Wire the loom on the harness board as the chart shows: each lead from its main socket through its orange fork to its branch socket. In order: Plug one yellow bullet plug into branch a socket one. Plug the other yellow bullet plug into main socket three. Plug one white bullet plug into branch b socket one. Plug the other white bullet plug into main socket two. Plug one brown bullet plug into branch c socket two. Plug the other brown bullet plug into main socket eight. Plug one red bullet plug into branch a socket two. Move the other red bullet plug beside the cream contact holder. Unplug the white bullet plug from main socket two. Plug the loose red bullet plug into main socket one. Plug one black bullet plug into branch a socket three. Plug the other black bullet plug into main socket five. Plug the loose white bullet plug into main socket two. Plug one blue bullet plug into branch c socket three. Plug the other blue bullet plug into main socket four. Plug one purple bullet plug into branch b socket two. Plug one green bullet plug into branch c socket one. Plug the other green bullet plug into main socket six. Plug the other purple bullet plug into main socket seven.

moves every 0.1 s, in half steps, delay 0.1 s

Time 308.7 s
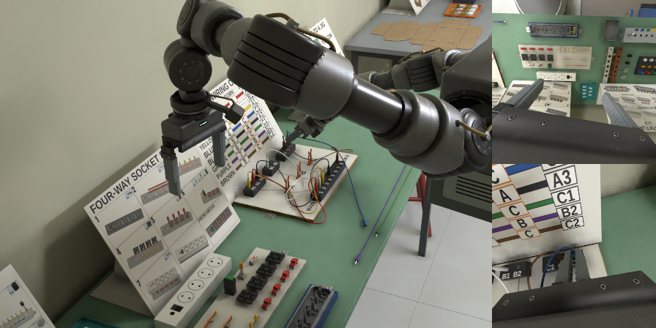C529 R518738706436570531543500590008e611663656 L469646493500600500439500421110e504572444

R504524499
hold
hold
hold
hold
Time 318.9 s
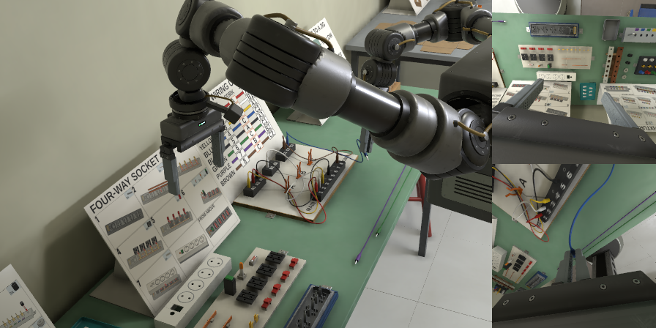C529 R569707636481595477583528548008e639627675 L469646494500600500439500421110e504573444

R506418559524480520500
R506424559526480519500
R509430560527480521500
R509436560525480522500
R509440560524480520500
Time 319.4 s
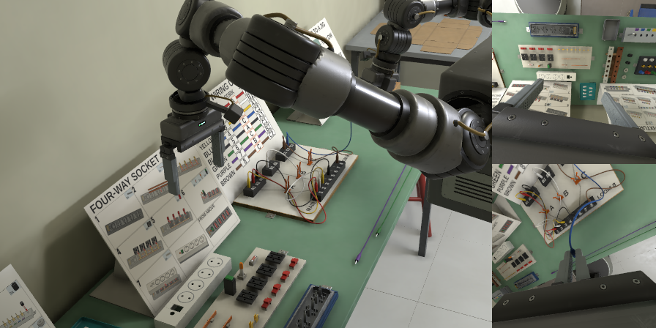C529 R571686652466594494567528569008e653617676 L469646494500600500439500421110e504573444

R509444560524480520500
R509450562525480522500
R511454566525480522500
R511456568525480522500
R511460574525480522500
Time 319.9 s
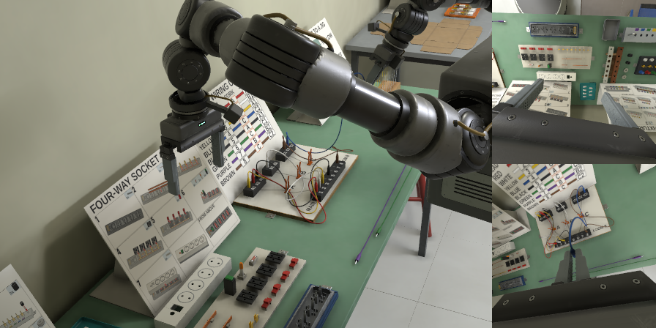C529 R573673668449586506548522585008e670616675 L469646494500600500439500421110e504573444

R512464578525480522500
R512468578524480520500
R514470577524480520500
R512478569522482519500
R512482563519486515500
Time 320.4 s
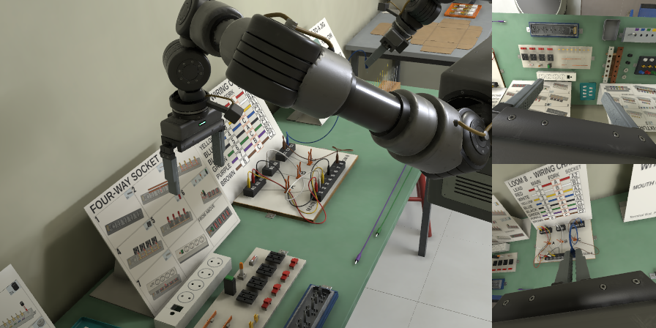C529 R577664687433573512528509595008e685620671 L469646494500600500439500421110e504573444

R509484552514488513500
R507488540511492509500
R504492528509494508500
R501494518506496507500
R503496510503498503500
